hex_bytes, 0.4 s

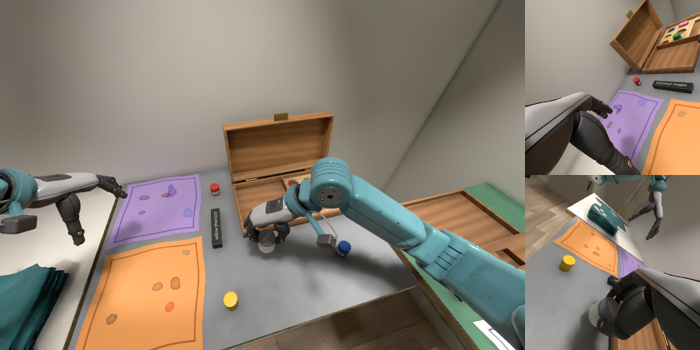R 10 441 245, 0 100 1, -99 0 17, 34, tips 15 22 124, 22 71 125, 4 71 125. L -342 354 251, 0 100 0, -19 0 -98, 96, tips 15 12 123, 21 -106 124, 4 -106 125. Base. Head -14 43. Camera 523, 0 69 73, 100 0 0

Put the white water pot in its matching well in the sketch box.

3F25BD768802807B89CB9800800800800800800800800800800800800800800800000800800800800800800800800800800800800800800
